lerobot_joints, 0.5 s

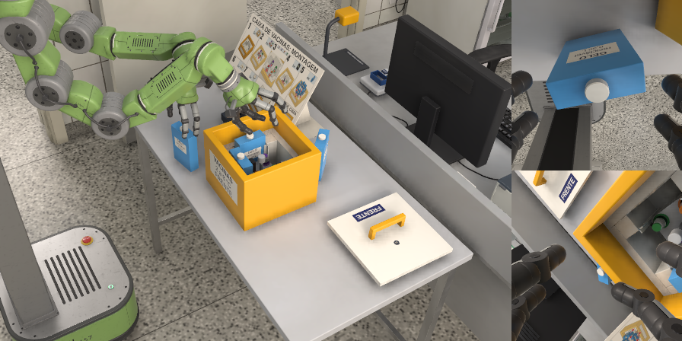R joints 28 7 35 91 39 -117 -123, 577 -463 325, 53 -28 -80, -52 64 -57, 69, tips 18 -31 146, 18 54 146, -18 20 147, -18 -53 147. L joints -43 26 38 31 143 123 -93, 458 -180 168, -11 -2 -99, -7 -100 3, 101, tips 18 58 147, 18 -58 147, -18 -58 147, -18 58 147. Torso joints 793. Base. Camera -122 -1559 1355, 38 62 -68, 86 -51 1
{"right_j1.pos": 28.3, "right_j2.pos": 6.8, "right_j3.pos": 34.6, "right_j4.pos": 90.6, "right_j5.pos": 39.4, "right_j6.pos": -116.5, "right_j7.pos": -122.7, "right_grip.pos": 55, "right_thumb_x.pos": 18.4, "right_thumb_y.pos": -31.0, "right_thumb_z.pos": 146.3, "right_index_x.pos": 18.4, "right_index_y.pos": 54.5, "right_index_z.pos": 146.5, "right_middle_x.pos": -18.4, "right_middle_y.pos": 19.7, "right_middle_z.pos": 146.6, "right_ring_x.pos": -18.4, "right_ring_y.pos": -52.9, "right_ring_z.pos": 146.6, "left_j1.pos": -42.7, "left_j2.pos": 26.1, "left_j3.pos": 38.4, "left_j4.pos": 30.6, "left_j5.pos": 142.8, "left_j6.pos": 122.6, "left_j7.pos": -93.2, "left_grip.pos": 80, "left_thumb_x.pos": 18.4, "left_thumb_y.pos": 58.3, "left_thumb_z.pos": 146.5, "left_index_x.pos": 18.4, "left_index_y.pos": -58.2, "left_index_z.pos": 146.6, "left_middle_x.pos": -18.4, "left_middle_y.pos": -58.0, "left_middle_z.pos": 146.6, "left_ring_x.pos": -18.4, "left_ring_y.pos": 58.2, "left_ring_z.pos": 146.6, "t1.pos": 792.5, "forward.pos": 0.0, "left.pos": 0.0, "turn_left.pos": 0.0}

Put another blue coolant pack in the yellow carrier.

{"right_j1.pos": 28.3, "right_j2.pos": 6.8, "right_j3.pos": 34.6, "right_j4.pos": 90.6, "right_j5.pos": 39.4, "right_j6.pos": -116.5, "right_j7.pos": -122.7, "right_grip.pos": 55, "right_thumb_x.pos": 18.3, "right_thumb_y.pos": -30.7, "right_thumb_z.pos": 146.3, "right_index_x.pos": 18.4, "right_index_y.pos": 54.9, "right_index_z.pos": 146.5, "right_middle_x.pos": -18.4, "right_middle_y.pos": 19.2, "right_middle_z.pos": 145.9, "right_ring_x.pos": -18.4, "right_ring_y.pos": -53.1, "right_ring_z.pos": 146.6, "left_j1.pos": -42.4, "left_j2.pos": 28.4, "left_j3.pos": 33.5, "left_j4.pos": 29.8, "left_j5.pos": 145.8, "left_j6.pos": 118.3, "left_j7.pos": -91.2, "left_grip.pos": 57, "left_thumb_x.pos": 18.4, "left_thumb_y.pos": 45.3, "left_thumb_z.pos": 146.5, "left_index_x.pos": 18.4, "left_index_y.pos": -41.7, "left_index_z.pos": 146.6, "left_middle_x.pos": -18.4, "left_middle_y.pos": -41.5, "left_middle_z.pos": 146.6, "left_ring_x.pos": -18.4, "left_ring_y.pos": 41.7, "left_ring_z.pos": 146.6, "t1.pos": 792.5, "forward.pos": -0.2, "left.pos": 0.1, "turn_left.pos": 0.0}
